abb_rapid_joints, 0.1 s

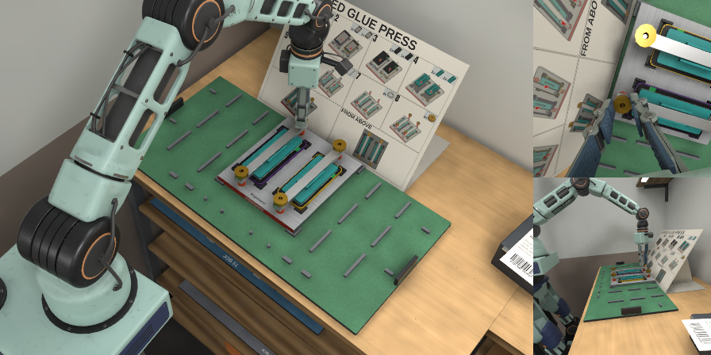R joints -4 52 -10 73 9 56 58, 641 -20 85, 0 -1 -100, -90 -43 0, 27. Torso joints 414. Base. Camera -250 -516 1137, 52 34 -78, 56 -83 1
MoveAbsJ [-4.0,52.1,-9.6,72.8,8.6,55.8,57.7], vmax, fine, tool0;
g_MoveTo 27.2;
Set_torso [414.4];
Set_base [0.0,0.0,0.0];

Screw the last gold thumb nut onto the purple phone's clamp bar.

MoveAbsJ [-8.3,52.9,-16.3,73.3,14.9,56.2,83.3], vmax, fine, tool0;
g_MoveTo 19.4;
Set_base [0.0,0.2,0.0];
